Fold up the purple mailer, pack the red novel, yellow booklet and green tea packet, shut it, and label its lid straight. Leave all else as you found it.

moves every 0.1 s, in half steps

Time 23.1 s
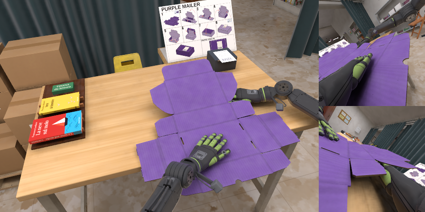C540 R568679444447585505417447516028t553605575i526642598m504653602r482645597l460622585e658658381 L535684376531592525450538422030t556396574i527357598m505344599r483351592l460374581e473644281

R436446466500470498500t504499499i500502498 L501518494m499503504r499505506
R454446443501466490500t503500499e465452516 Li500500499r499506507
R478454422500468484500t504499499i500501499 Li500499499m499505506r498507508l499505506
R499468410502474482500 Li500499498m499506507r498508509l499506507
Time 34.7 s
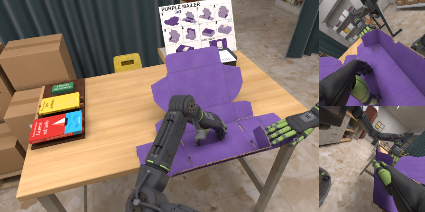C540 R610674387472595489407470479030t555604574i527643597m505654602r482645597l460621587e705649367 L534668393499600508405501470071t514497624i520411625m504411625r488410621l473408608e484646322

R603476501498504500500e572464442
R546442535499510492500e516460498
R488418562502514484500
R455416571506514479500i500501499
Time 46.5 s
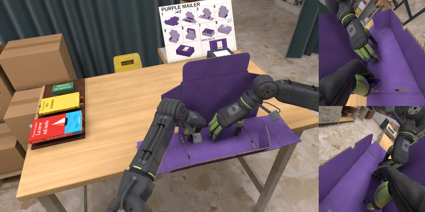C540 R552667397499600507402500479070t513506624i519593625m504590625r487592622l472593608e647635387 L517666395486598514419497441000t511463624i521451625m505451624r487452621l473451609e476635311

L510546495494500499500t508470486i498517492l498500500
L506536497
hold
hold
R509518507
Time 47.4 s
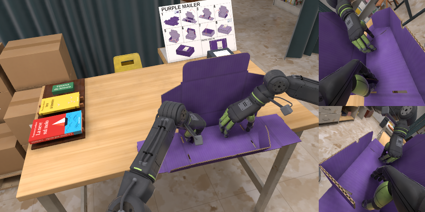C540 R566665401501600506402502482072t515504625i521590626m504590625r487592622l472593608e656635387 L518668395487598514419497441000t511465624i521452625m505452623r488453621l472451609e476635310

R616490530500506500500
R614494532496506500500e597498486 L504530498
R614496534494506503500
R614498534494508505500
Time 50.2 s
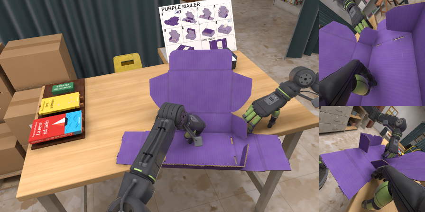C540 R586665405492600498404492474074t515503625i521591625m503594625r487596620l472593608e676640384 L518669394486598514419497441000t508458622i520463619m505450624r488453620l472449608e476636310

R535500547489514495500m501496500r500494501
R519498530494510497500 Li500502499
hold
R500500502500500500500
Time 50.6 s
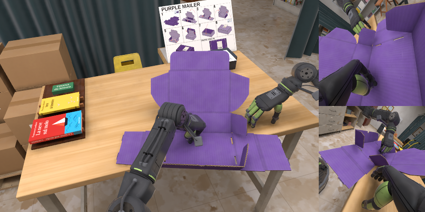C540 R590665410494600495402493480073t515503625i521590625m504591625r487592621l472593608e677639384 L518669394486598513419497441000t508458622i520464619m505450624r488453620l472448608e476636310

hold
R504498498t500504499i500492500m500494500r500493500l500496501 Lt510475488
R520484484t500510499i500486500m500488500r500487500l500489501 Lt510474488
R533466468500504500500t500511499i500487500m500488500r500487500l500486501
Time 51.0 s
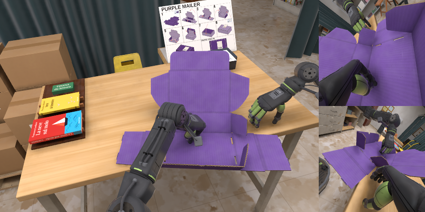C540 R592663407494600495402493480057t515510624i521580625m504583625r487582621l472584609e679639384 L518669394486598513419497441000t508458622i520464619m505450624r488453620l472448608e476636310

R519450454500522500500t500512500i500494500m500489500r500493500l500490500e549472487
R496442444500544498500t500504500i500496500m500495500r500495500
R475436438500558496500t500503500m500496500
R461438440500564496500t500498500i500501500m501500500
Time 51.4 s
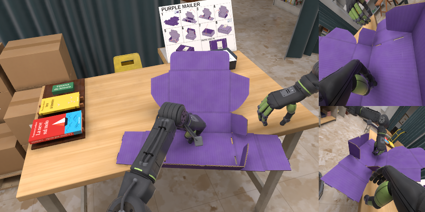C540 R590650395495600498401495513043t515517624i521575625m504575625r487576621l472577609e686631382 L518669394486598513419497441000t508458622i520464619m505450624r488453620l472448608e476635310

R431454453497564492500t501505500i500498500m500498500
R402472466495562488500t500503500i500499500m500499500
R385480474495558488500t500506500i500497500m500498500
R385484476495558488500t500499500i500501500m500501500
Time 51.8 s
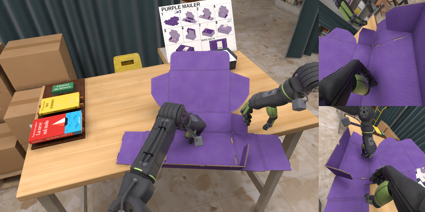C540 R569644387502600496416504555038t515521624i521573625m504573625r487575621l472577609e666617387 L518669394486598513419497441000t508457622i520463619m505450624r488453620l472448608e476635310

R388502488497556492500t500499500i500501500m500501500
R396524501500550496500
R424548508500538498500e406498486
R455566513500524500500
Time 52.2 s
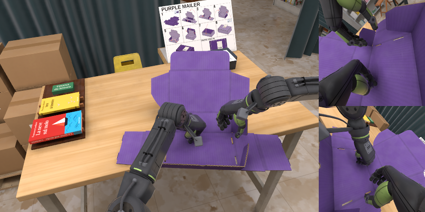C540 R550651387505600494439507579040t515519624i521575625m504575625r487575621l472577609e639612385 L518669394487598513419497442000t508457622i520463620m505449624r488453620l472448608e476635310

R484576518500512502500
R500580518
R508570517500500500500
R508554519500498500500 L504522502496500498500
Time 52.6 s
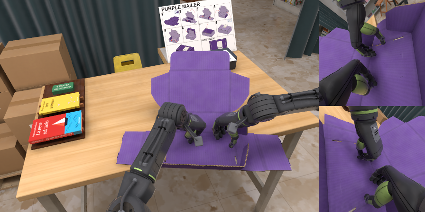C540 R549666390504600494441507580040t515519624i521574625m504574625r487575621l472577609e638620386 L518669394486598513419497441000t508457622i520463619m505449624r488453620l472448608e476635310

R505530526500492500500 L504522502496492498500
R505518530498486500500 L504522504496482500500
R506516536498482498500i500505502 L504522504496478500500
R504516538498480498500i500508502m500504502e514504503 L504522504496478500500
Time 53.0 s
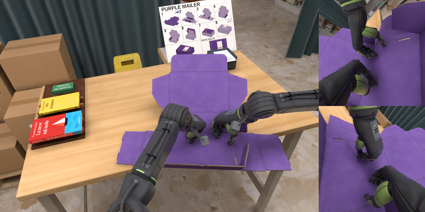C540 R549667395503600495432505573035t515519624i521567624m504571624r488573621l473576609e641623386 L518669394485598512427497431000t509457622i520463620m505449624r488453620l472448608e476635310

R502518540498478498500i500510503m500505503r500501501e512506503 L502522504496478500500
R500518540498478498500i500512503m499506503r500504502 L502522504494478501500
R498520542498476498500i500512502m499507502r499507502 L501522506494478499500i500503498
R498522536498476498500i500512501m499507502r499509502 L500522504496478498500
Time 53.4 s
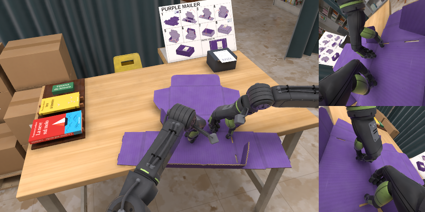C540 R548667401502600496420504560035t515519624i521569625m504570624r488572621l473577609e642623387 L519669395483598509439497421000t509456622i520463620m505449624r488453620l472448608e476634310

R499520528498486496500i500514502m499510503r499509502 L500522502496486500500
R502520516i499515502m500510503r500502500
Ri499516502m500510503r500498500
Ri499516501
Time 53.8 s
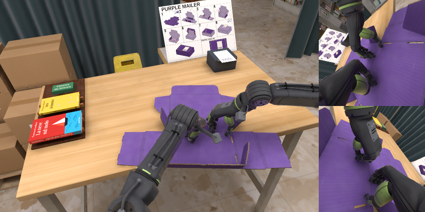C540 R547667403503600496417504556037t515519624i521570625m504572625r487576622l473577609e642624387 L519669395482598509443497418000t509456622i519463620m505448624r488453620l472448608e476634310

R505520506498504496500i499517501m500510502
R505518493498516496500i499517501m499510503
R506514481497530494500
R505512473497536494500
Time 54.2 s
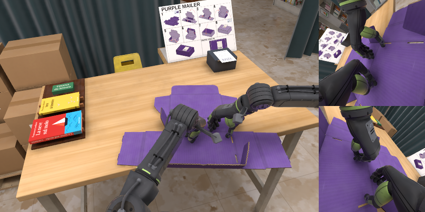C540 R548666401502600496426504567049t515519624i520585626m503581626r487575622l473577609e642623387 L519669395482598509443497418000t509456622i519463619m505449624r488453620l472448608e476634310

R505510469497534494500i500504500m500503502 L498522500
R508510465495526494500i501492499m501499501
R510512465496516496500i501488499m502493500
R512514465m502490499
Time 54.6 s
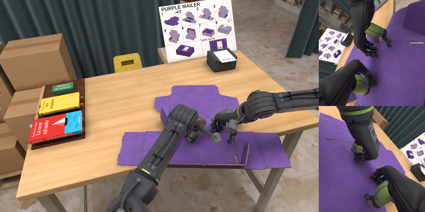C540 R549666395502600497439503579050t515519624i521578625m502590627r487575622l473577609e640621386 L519669395482598508443497418000t509456622i519463619m505449624r488453620l472448608e476634309

R512516465i500495500m502485499
R510516477m502484499
Rm501486499
R504512496m501489499
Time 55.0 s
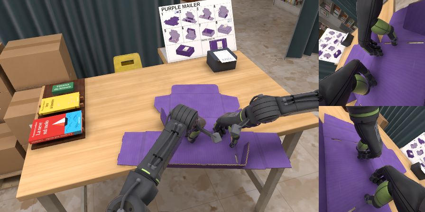C540 R550666391502600497439504579040t515519624i521575625m505572625r487575622l473577609e640622386 L519669395482598508443497418000t509456622i519463619m505449624r488453620l472448608e476634309

Rm500492499
R506510497496496496500m500501500
R519504494500474504500i501498500m499505500e537500506
R535496490505450512500e575506510
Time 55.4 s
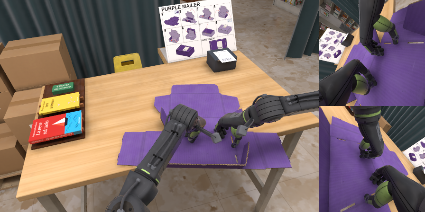C540 R552667390500600498429501571040t515519624i521576625m504572625r487575622l473577609e644622387 L519669395483598509443497418000t509456622i519463619m505449624r488453620l472448608e476634309

R543486489510440515500i500496500m499503500e593514508
R542480494510438517500i500499500
R539482506508436517500
R536488520506438515500i500501500
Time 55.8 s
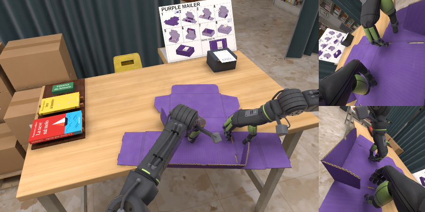C540 R560663390488599502406488531039t515519624i521574625m504574625r487575622l473577609e663625388 L519669395482598508443497418000t509456622i519463619m505449624r488453620l472448608e476634309

R530492537503446514500
R521496550501458510500
R512498559501476506500
R507500566500490502500
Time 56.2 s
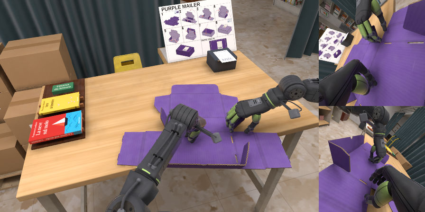C540 R564662401481598499402481506040t515519624i521574625m504574625r487575622l472577609e670630387 L519669395482598508443497418000t509456622i519463619m505449624r488453620l472448608e476634309

R505502566
R504502562
R504500540500500500500
R501500514
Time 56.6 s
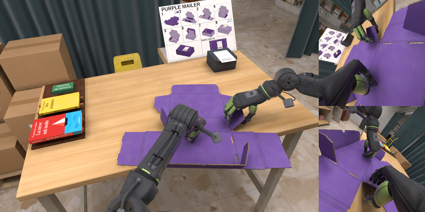C540 R565662411481598499402481506040t515519624i521574625m504574625r487575622l472577609e667632387 L519669395482598508443497418000t509456622i519463619m505449624r488453620l472448608e476634309

hold
hold
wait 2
R498500502
R498502504
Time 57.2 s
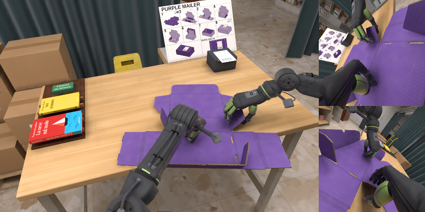C540 R565663411481598499402481506040t515519624i521574625m504574625r487575622l472577609e667632387 L519669395482598508443497418000t509456622i519463619m505449624r488453620l472448608e476634309

hold
hold
hold
R498500502t500504500i500495500m500496500r500494500l500495500
R496500502
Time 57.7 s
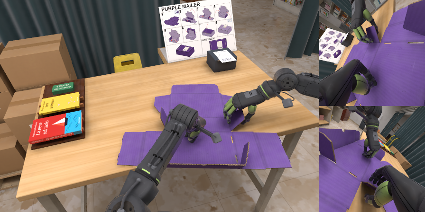C540 R564663412481598499402481506036t515521624i521572625m504572625r487572622l472575609e666632387 L519669395482598508443497418000t509456622i519463619m505449624r488453620l472448608e476634309

R494498501t500504500i500495500m500496500r500494500l500495500
R494498501t500503500i500495500m500496500r500494500l500495500
R494500501t500503500i500495500m500496500r500494500l500495500
R494500501t500503500i500495500m500496500r500494500l500495500
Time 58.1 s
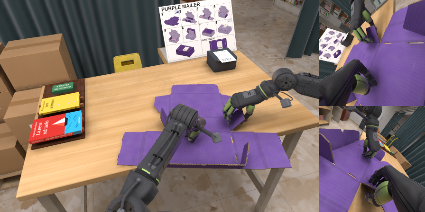C540 R563663412481598499402481506026t515525624i521565625m504567625r487564622l473568609e665632387 L519669395482598508443497418000t509456622i519463619m505449624r488453620l472448608e476634309

R494500501t500504500i500495500m500496500r500494499l500495500
R494500503i500495500m500496500r500494500l500495500
R494500503t500504500i500495500m500496500r500494500l500495500
R494498501t500504500i500495500m500496500r500495500l500495500
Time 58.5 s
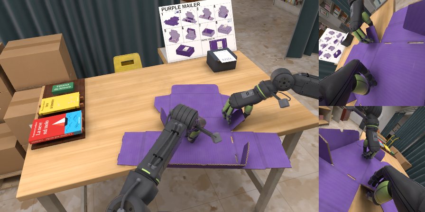C540 R562663412481598499402481506017t515529624i521559626m504562625r487557622l473562609e664632387 L519669395482598508443497418000t509456622i519463619m505449624r488453620l472448608e476634309

R494498501t500504500i500495500m500496500r500494500l500495500
R494500503t500504500i500494500m500496500r500495500l500495500
Rt500499500i500494500m500496500l500495500
R498500502i500495499m500495500l500495500
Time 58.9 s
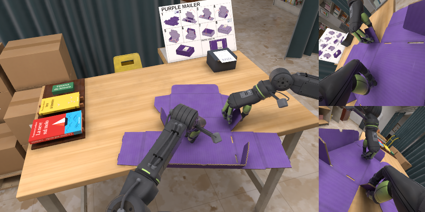C540 R561663412481598499402481506009t516531624i521553626m504557625r487551622l472556609e662632387 L519669395482598508443497418000t509456622i519463619m505449624r488453620l472448608e476634309

R495500513500492500500m500495500
R489500525500482500500i500499500m500495500
R485500532500480500500t500504500m500501500r500497500l500496500
R485500532500480502500t500511498i499496499m500500499
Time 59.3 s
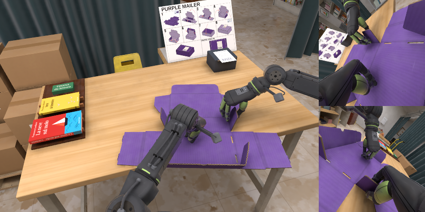C540 R558663417481598497402481494007t516530625i521551626m504553625r487550622l472551609e656633388 L519669395482598508443497418000t509456622i519463619m505449624r488453620l472448608e476634309

R483500532498478502500t501518494i499492496m501499498
R481500530500478500500t501521492i499490495m501496498
R479498528500480500500
R479498526500482502500t500519493i499490496m500497499r500499500l500499500
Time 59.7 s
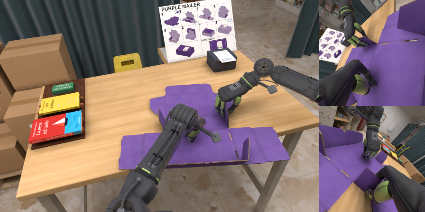C540 R555663423482598493404481480000t517535623i521549624m505550623r487548622l473550609e643632387 L518669396482598509443497418000t509456622i519463620m505448624r488453620l472448608e476634310

R486498516500488502500
Rt499518494
hold
hold
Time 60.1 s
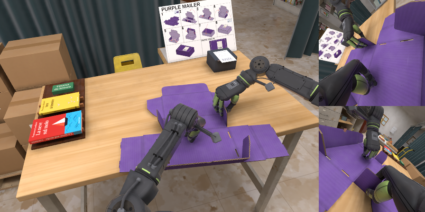C540 R554663424482598492405481476000t517535624i521549625m504549622r487547622l473549609e636630385 L518669395482598509443497418000t509456622i519463620m505448624r488453620l472448608e476634310

Rt499510497i500495498 L502504496t509480490i500500499m500507497r500498500l500498501
R498498500t500500499i500499500 L498488496494504499500t507495497i501490503m499497500r499489501l499492501
Rt500498500i500502500m500502500r500502500l500502500 L481480496500518496500t506514502i501476505m500490500r499484502l499485501
R504498498t500495500i500506501m500505500r500505500l500505500 L463476496503534494500t505522504i501473506m500487500r500482501l500483500
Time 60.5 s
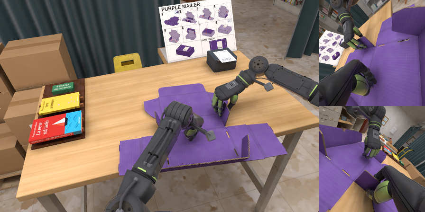C540 R553664425482598492405480476002t517533624i521550625m504550622r487548622l473550609e636630385 L516666395485598509436497423000t510458621i520452621m504441625r487440622l472437610e476633309

R506496497502500500500t500490500i501516499m500514501r499516500l499516501 L451480493503544494500i501478505m500490500r500489500
R508496495504502500500t499486500i500516500m500513501r500518500l499520501 L447482494505548493500t503512502i501485502m500491501r500491500l501493500
R509496491510506497500t499491501i500514500m500514503l500514500 L447484495505550493500t501504500
R513496489514508495500t499499501m500509502r501509500l501506499e545496507 L447484497505552493500m500497500r500497500
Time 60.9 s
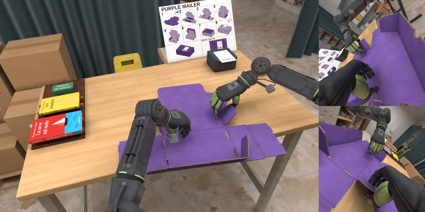C540 R554663424483599497404483478032t516520624i521568625m504566625r487567622l472569610e640631386 L504663394494599516413503450031t515476624i521430625m504430626r487429622l473428610e475634306

R513494487515508494500t499503500m500506501r500505500l501505499e547490505 L454486507508550495500
R512492485515510494500t499503500 L456488519512550499500
R512494483516510496500i500501500l500503500 L461490526512550503500
R512494483518510496500 L465490530511546505500
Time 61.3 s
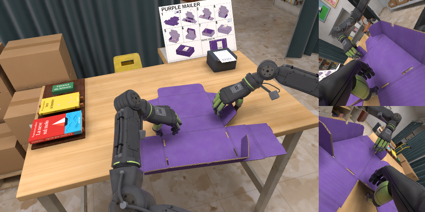C540 R557662421487599510402489483032t515523624i521570625m504570625r487570622l473573609e650629388 L495661398503597524401506485032t515476624i521430626m504430625r488429622l473427610e478634315

R512494485517510494500 L478494541508530503500
R512494485517510494500 L490496553504514502500
R512494485515510494500 L496498559
R506492485516510496500 L504496556
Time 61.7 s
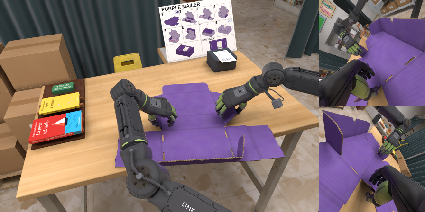C540 R559661419493597524401495489032t515523624i521570625m504570625r487570622l473573609e656625388 L492661410505596526400506495032t515476624i521430626m504430625r488429622l473427610e487630330

R481484490509510505500 L526490535501494492500
R453476493502510516500 L550484513502490482500e498510498
R435484491500504522500 L560490500502494478500
R435498491501496524500 L564502497502502478500
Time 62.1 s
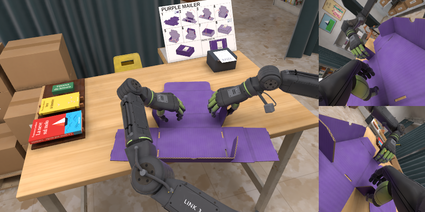C540 R548658417483595527401484494032t515523624i521570625m504570625r487570622l473573609e653625388 L502660413516595527402519492032t515476624i521430626m504430625r488429622l473427610e489631333

R441518494499494526500 L562518499504506477500
R451536495499494524500e479548494 L554532500503506476500
R465540494500494522500e487544495 L536538498502506480500
R481534494502496518500 L520534496503504486500
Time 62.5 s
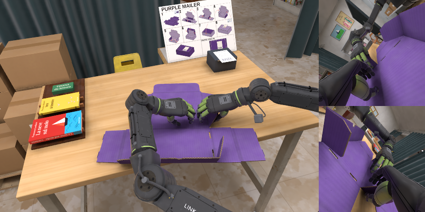C540 R538665416466591525406468490032t515523624i521570625m504570625r487570622l473573609e648634387 L512667414531591528406534496031t515476624i521430626m504430625r488429622l473427610e490639332

R496522496 L510520497501502492500
R502510498 L504506498
R510490503499502492500 L492488503497498508500t503501501
R523470504498504482500t503499500 L480468502498496516500t504502501
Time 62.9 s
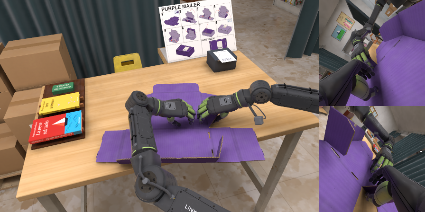C540 R539665416468591525405470490031t514524624i521570625m504570625r487570622l473573609e649635387 L511666414529591528405532496032t515476624i521430626m504430625r488429622l473427610e490640332

R537456504500506480500 L468456499498494520500
R548458501500506480500 L459460494498494522500t500500499
R551474503502502478500 L455474497498496522500t499500500
R551488503502500478500 L453488497498500522500
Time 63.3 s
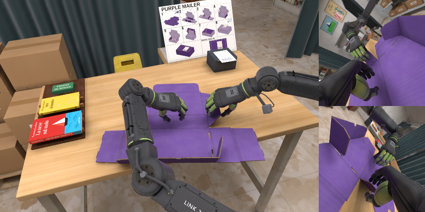C540 R549658417484595527401485493032t515523624i521570625m504570625r487570622l473573609e651626388 L502659413514595527402517492032t515477624i521430626m504430625r488429622l473427610e489633333

R547498503500498478500 L456498499498502522500
R542500502500496480500 L462500498498504520500
R526498501501496488500 L479500496499504512500
R512498499
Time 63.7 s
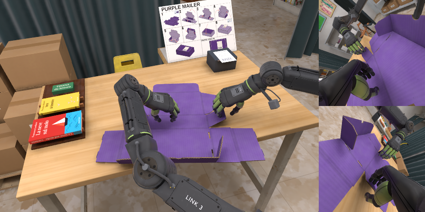C540 R556658418494596526401497491032t515523624i521571625m504570625r487570622l473573609e654623388 L494660413504596526400506495032t515477625i521430626m504430625r488429622l473427610e491628335

L502498498500500502500
hold
hold
hold
L504494498
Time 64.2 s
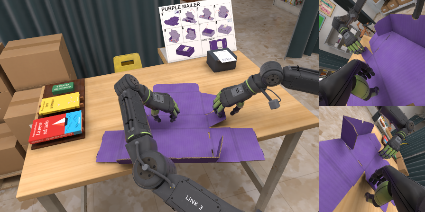C540 R556658418494596526401497491032t515523624i521571625m504570625r487571622l473573609e654623388 L494660413504596526400505495032t515477625i521430626m504430625r488429622l473427610e490628335

R502496496 L504494496
hold
hold
R504498500
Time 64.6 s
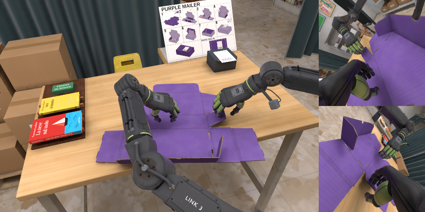C540 R556658418494596527401497491032t515523624i521571625m504570625r487571622l473573609e654622388 L494659412504596526400505495032t515477625i521430626m504430625r488429622l473427610e490628335

hold
L503502490496500502500
L501514470485502506500e493496495
L497526456477502506500
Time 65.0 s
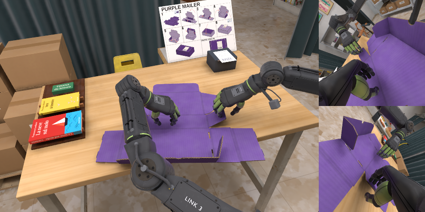C540 R556658418494596526401497491032t515523624i521571625m504570625r487570622l473573609e654623388 L494662408502598519400502495032t515477625i521430626m504430625r488429622l473427610e489628334

L496528460481502506500
L499532472486502505500
L501534486
R490498499500504502500 L501530494498500500500
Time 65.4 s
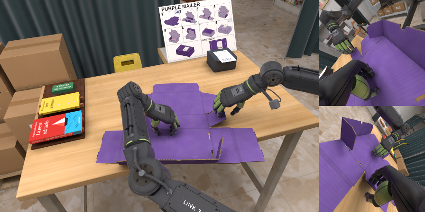C540 R556658418494596527400496491032t515523624i521571625m504570625r487570622l473573609e654623388 L494668403499599511400500496032t515478625i521430625m504430625r488429622l473427610e488631331

R458500498503514510500e470494499 L502516498
R429498497503520514500
R419490498503520514500 Lt501498499
R422486500503514512500
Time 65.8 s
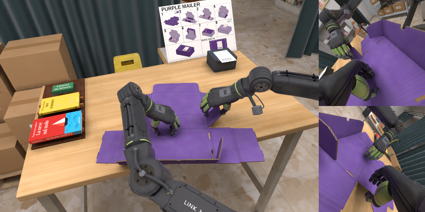C540 R541657418489595530401488504032t515523624i521571625m504570625r487570622l473573609e645621387 L494668403500599511400500496033t514478624i521430625m504430625r488429622l473427610e488631331

R424484500503504514500
R424492500502498518500t499501500 Lt501499500i500498500
R430516499503494524500 Lt501495500i500501500m500501500
R442534500503492526500 Lt501491499i500503500m500502500
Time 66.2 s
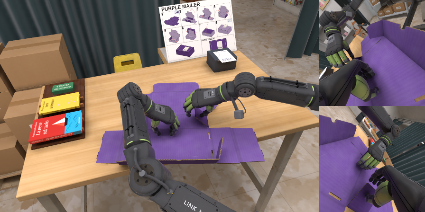C540 R525658417476592530403474502034t514522624i521571625m504570625r487571622l473573609e633625384 L494668403500599511400500496033t514478624i521430625m504430625r488429622l473427610e488631331

R462542500503492524500e487544495 Lt501490499i500504500
R480536500502494518500t501503500e500538496
R494520501503498510500e502520500 Lt501496500i500502500
Rt502502501e502510500 Lt500501500m500499500
